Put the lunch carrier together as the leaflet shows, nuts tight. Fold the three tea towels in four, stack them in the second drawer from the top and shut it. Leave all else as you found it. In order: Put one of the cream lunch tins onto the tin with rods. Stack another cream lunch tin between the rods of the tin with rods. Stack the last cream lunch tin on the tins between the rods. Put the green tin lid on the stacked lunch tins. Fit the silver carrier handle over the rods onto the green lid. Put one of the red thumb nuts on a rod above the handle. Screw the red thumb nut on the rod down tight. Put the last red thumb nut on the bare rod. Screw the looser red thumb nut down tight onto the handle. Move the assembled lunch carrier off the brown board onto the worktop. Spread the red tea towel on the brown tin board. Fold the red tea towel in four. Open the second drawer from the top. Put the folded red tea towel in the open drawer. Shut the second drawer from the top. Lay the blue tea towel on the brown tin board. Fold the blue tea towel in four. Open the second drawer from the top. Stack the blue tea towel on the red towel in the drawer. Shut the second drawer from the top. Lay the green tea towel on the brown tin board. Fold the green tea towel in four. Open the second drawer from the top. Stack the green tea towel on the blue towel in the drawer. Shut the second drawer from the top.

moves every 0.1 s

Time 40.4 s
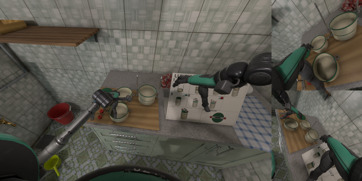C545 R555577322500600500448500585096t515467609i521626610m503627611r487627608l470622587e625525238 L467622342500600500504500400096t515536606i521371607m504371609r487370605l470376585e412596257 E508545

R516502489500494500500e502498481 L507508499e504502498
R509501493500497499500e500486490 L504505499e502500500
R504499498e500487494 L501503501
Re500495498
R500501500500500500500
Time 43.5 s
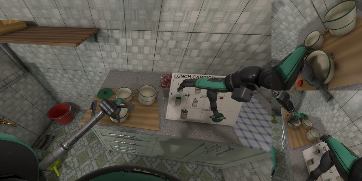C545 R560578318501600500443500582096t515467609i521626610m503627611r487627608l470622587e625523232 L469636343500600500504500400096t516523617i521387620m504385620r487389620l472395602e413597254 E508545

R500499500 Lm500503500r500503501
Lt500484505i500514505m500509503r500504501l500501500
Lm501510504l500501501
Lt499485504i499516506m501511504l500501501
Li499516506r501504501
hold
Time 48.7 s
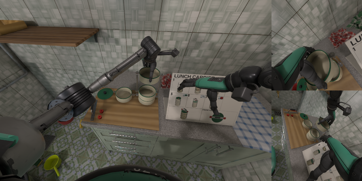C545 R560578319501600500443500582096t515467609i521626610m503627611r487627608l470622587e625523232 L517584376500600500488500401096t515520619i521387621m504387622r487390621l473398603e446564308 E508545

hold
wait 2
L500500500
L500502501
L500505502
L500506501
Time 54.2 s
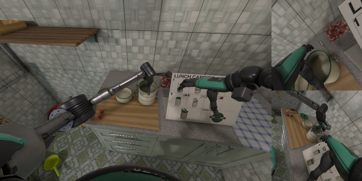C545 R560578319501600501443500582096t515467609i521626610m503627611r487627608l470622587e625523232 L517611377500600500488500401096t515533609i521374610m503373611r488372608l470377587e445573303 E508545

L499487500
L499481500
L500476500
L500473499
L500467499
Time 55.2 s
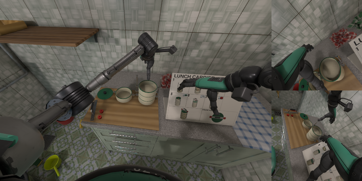C545 R559578319500600501443500582096t515467609i521626610m503627611r487627608l470622587e624523232 L513580377500600500487500401096t515533609i521374610m504373611r488372608l470377587e444563309 E508545

L465488504500502500500e472498500
L460496504500503500500e467501497
L459500504500503500500
L460500504500502500500
L460500504500502500500
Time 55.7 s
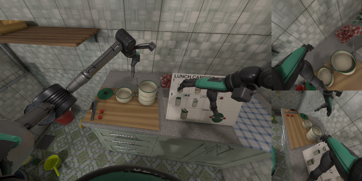C545 R560578319501600500443500582096t515467609i521626610m503627611r487627608l470622587e625523232 L492578379500600501483501401096t515533609i521374610m504373611r488372608l470377587e428564307 E508545

L460502504499503500500
L462507504499503500500
L465515504500502500500i500499499m500499499
L474525502
L484533501t500501499r500499499l500499499
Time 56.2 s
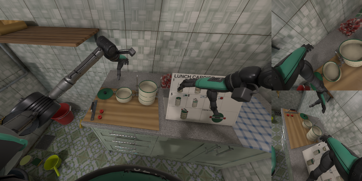C545 R560578319501600501443500582096t515467609i521626610m503627611r487627608l470622587e625523232 L475586381500600500479500402096t515533609i521373609m504373611r488372607l470377587e415567300 E508545

L494538501
L499540500i500499499m500499499r500499499
L501541500t500501499e497511491
L501540500t500501499r500499499l500499499
L500540500
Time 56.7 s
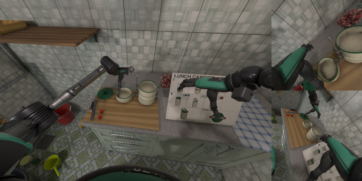C545 R560578319501600500443500582096t515467609i521626610m503627611r487627608l470622587e625523232 L474606381500600500479500402096t515534608i521372608m504372610r488371606l470377585e412574295 E508545

L500539500
L500535500
L501530500t500501499i500499499m500499499
L500521500
L500512500
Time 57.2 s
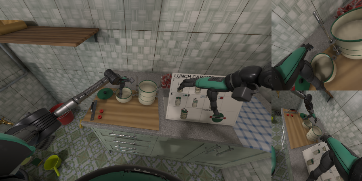C545 R560578319501600501443500582096t515467609i521626610m503627611r487627608l470622587e625523232 L474624381500600500479500402096t515535607i522371607m503371609r488371606l470376585e414579291 E508545

L500505499
hold
hold
hold
L500501501
L499504501
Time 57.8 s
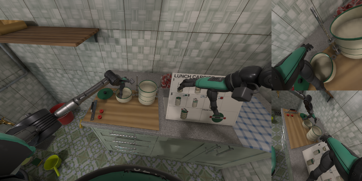C545 R560578319501600501443500582096t515467609i521626610m503627611r487627608l470622587e625523232 L474625381500600500479500402096t515535607i522371607m503371609r488371606l470376585e415579291 E508545

L498508501
L498511501
L498515501
L499517501
L499516500
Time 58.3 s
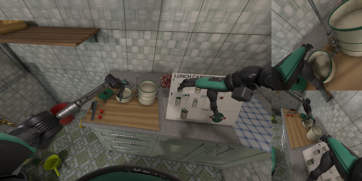C545 R560578319501600501443500582096t515467609i521626610m503627611r487627608l470622587e625523232 L473632382500600500479500402096t515535607i522371607m503371609r488371606l470376585e416581290 E508545

L500513500
L500509500
L501505500
L500502500
hold
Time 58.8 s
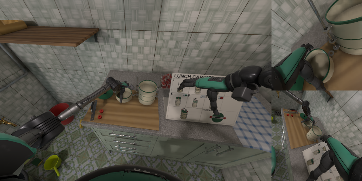C545 R560578319501600501443500582096t515467609i521626610m503627611r487627608l470622587e625523232 L473636382500600500479500402096t515535607i522371607m503371609r488371606l470376585e417582290 E508545

hold
Lt500494506i500505505m501505505r500506505l502505506
Lt500489509i500510509m501511509r500511509l502510510
Lt500488509i500511509m500512509r500512509l502511511
L500500500t500494505i500513509m500512509r500512509l501511509
Lt500504496i500513508m500512508r500512508l500510508
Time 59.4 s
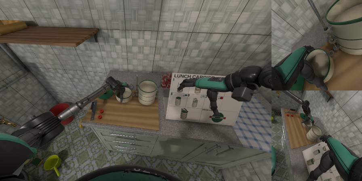C545 R560578319501600501443500582096t515467609i521626610m503627611r487627608l470622587e625523233 L473636382500600500479500402096t515527615i522382617m504383620r488385617l472389598e417582290 E508545

Lt500503497i499502501m500500499r500504502l500502502
Lt500495501i499503500m500499497
Lt500486507i499506501m500501497
Lt500489505m500502500
Lt500497501i500509504m500505503r500500501
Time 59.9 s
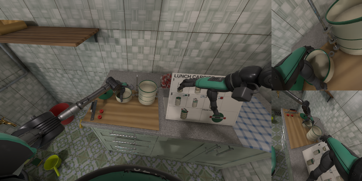C545 R560578319501600501443500582096t515467609i521626610m503627611r487627608l470622587e625523232 L473636382500600501479501402096t515521617i521386618m504385619r488387618l472390599e417582290 E508545

Lt500495502i500512505m500507504r500504503l500504502
Lt499494503i500513506m500508504r500505503l500504503
Lt499492503i499513505
Lt499491503i499514505m500507502r500503501
Lt499490504i499515505r500503501
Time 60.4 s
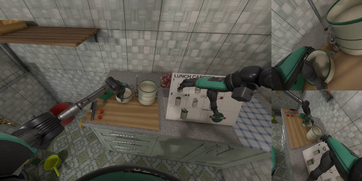C545 R560578319501600501443500582096t515467609i521626610m503627611r487627608l470622587e625523232 L473636382500600501479501402096t516520618i522387620m504387621r487390620l472394601e417582290 E508545

Lt498490503i499516505r500504501l500501500
hold
Lt497489503i499517505m501508502
L500502499499500500500
L499501499
L499499500t496491502i499516505r501505502
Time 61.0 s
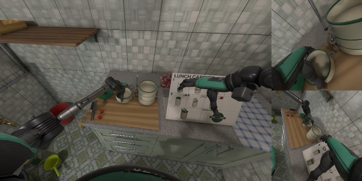C545 R560578319501600501443500582096t515467609i521626610m503627611r487627608l470622587e625523232 L473635382500600501479501402096t516519619i522387620m504387622r487390620l472396602e416582289 E508545

L498494500
L496488500
L496482500t496492502i499519505r501507502
L496478500
L496472500
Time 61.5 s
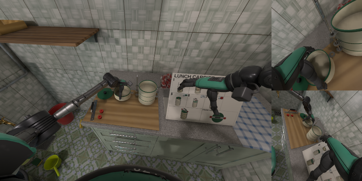C545 R560578319501600500443500582096t515467609i521626610m503627611r487627608l470622587e625523232 L471628382500600500479500402096t515520618i522389620m504388622r488391621l472396602e414580290 E508545

L498465500i499516505e492488506
L499460500
L499459499
L499459499500499500500t497491503i498518505m501507501r501507502
L498459499
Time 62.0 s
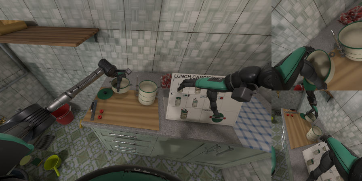C545 R560578319501600500443500582096t515467609i521626610m503627611r487627608l470622587e625523232 L470609381500600501480501402096t515521618i522388620m504388622r488391621l472396602e411574293 E508545

L499458500
L499459500
L499459500499499500500
L499459500
L499458499
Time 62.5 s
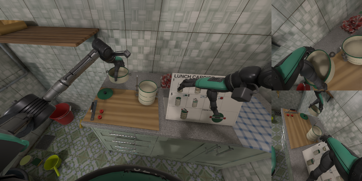C545 R560578319501600500443500582096t515467609i521626610m503627611r487627608l470622587e625523232 L470587381501600500481500402096t515522618i522389621m504388622r488391621l472396602e411568298 E508545

L499458499500500501500
L501460499500499501500
L506462499
L517470498500499500500
L530482497500499500500t498490503i499519505m501506501r501508502e519490513
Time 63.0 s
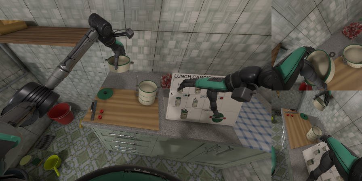C545 R560578319501600501443500582096t515467609i521626610m503627611r487627608l470622587e625523232 L475566381500600500483500401096t515522618i522389621m504388622r488391621l472396602e416560305 E508545

L538493497500499500500e523493512
L541499496500498500500
L541500496
L540501496501499500500
L540500495501499500500
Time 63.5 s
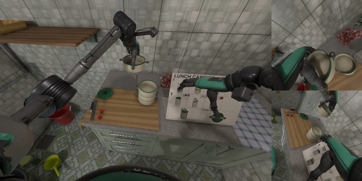C545 R560578319501600501443500582096t515467609i521626610m503627611r487627608l470622587e625523232 L494566379500600500485500401096t516522618i522389621m504388622r488392621l472396602e430558310 E508545

L540501495500499500500
L540501496500499500500
L538503496500498499500
L532508496
L522516498
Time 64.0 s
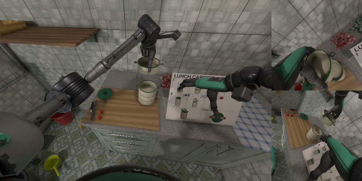C545 R559578319501600500443500582096t515467609i521626610m503627611r487627608l470622587e624523232 L515569377500600500488500401096t516522618i522389621m504388622r488392621l472396602e445556312 E508545

L512522499
L504525499
L499524499
L499519500e495507497
L500514500e496504498
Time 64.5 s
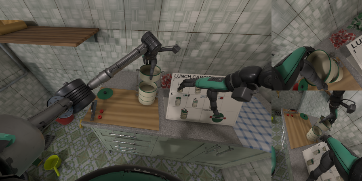C545 R560578319501600500443500582096t515467609i521626610m503627611r487627608l470622587e625523232 L518581377500600500488500401096t516522618i522389621m504388622r488392621l472396602e446561310 E508545

L500511499
L500508499
L500505500
hold
hold
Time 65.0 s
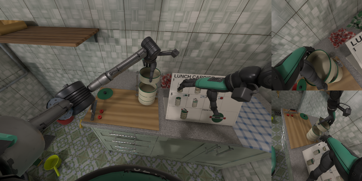C545 R560578319501600500443500582096t515467609i521626610m503627611r487627608l470622587e625523232 L518585377500600500488500401096t516522618i522389621m504388622r488392621l472396602e445563309 E508545

hold
L500500500
L499501500
L499502500
L499503500
L498504501
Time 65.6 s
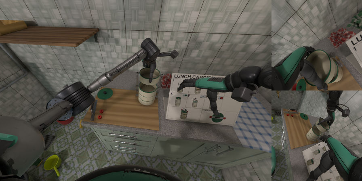C545 R560578319501600500443500582096t515467609i521626610m503627611r487627608l470622587e625523232 L517586377500600500488500401096t516522618i522389621m504388622r488392621l472396602e445563309 E508545

L498506501
L499507500
L500509500
L500509500
L500509499
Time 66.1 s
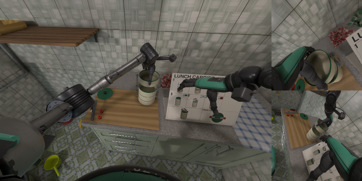C545 R560578319501600500443500582096t515467609i521626610m503627611r487627608l470622587e625523232 L517590378500600500488500401096t516522618i522389621m504388622r488392621l472396602e445565308 E508545

L500508499
L500506500
L500504500
hold
hold
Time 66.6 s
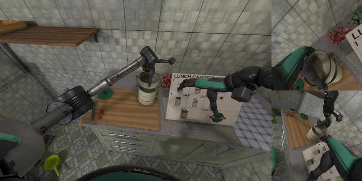C545 R560578319501600500443500582096t515467609i521626610m503627611r487627608l470622587e625523232 L517594377500600500488500401096t516522618i522389621m504388622r488392621l472396602e444566307 E508545

hold
L500501500
L499504500
L499507499
L500510499
L500511500
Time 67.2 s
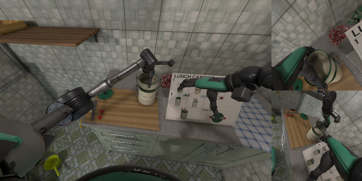C545 R560578319501600500443500582096t515467609i521626610m503627611r487627608l470622587e625523232 L517597377500600500488500401096t516522618i522389621m504388622r488392621l472396602e444568306 E508545

L500510500
L500508500
L500506499
L500503499
L500501500
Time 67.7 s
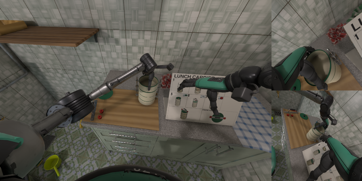C545 R560578319501600500443500582096t515467609i521626610m503627611r487627608l470622587e625523232 L517601377500600500488500401096t516522618i522389621m504388622r488392621l472396602e444569305 E508545

L500500500
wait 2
Lt499494502i499509503m501503500r500504501
Lt499500500i500500501m500500501r500500501
Lt500501499i500499499m500499499r500499499l500499499
Lt499502499i500499499m500498499r500499499l500498499
Lt499502499i500500499m500498498r500498498l500497498
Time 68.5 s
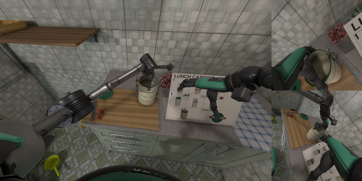C545 R560578319501600500443500582096t515467609i521626610m503627611r487627608l470622587e625523232 L517601377500600500488500401096t516524617i522387620m504386621r488390620l472395601e444569305 E508545

L500500500t500503498i500498498m500497498r500497498l500496498
Lt501507494i499491493m500491493r500492494l500490492
Lt499506494i499490493m500491493r500488491l500490492
Lt498504497i499492495r500489492l499492493
Lt499500499r500493495l499494495
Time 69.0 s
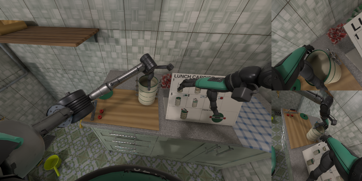C545 R560578319501600501443500582096t515467609i521626610m503627611r487627608l470622587e625523232 L517601377500600500488500401096t515531611i521377612m504377614r488378611l472383592e444569305 E508545

Lt500499501
hold
hold
L499497500
L499493500
L500487500
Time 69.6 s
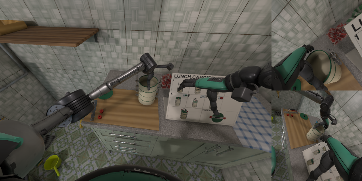C545 R560578319501600501443500582096t515467609i521626610m503627611r487627608l470622587e625523232 L517601377500600500488500401096t515530612i521376612m504376613r487376610l471381590e444569306 E508545

L500482500
L500476499
L500471500e500487507
L498466500e500484509
L494465501
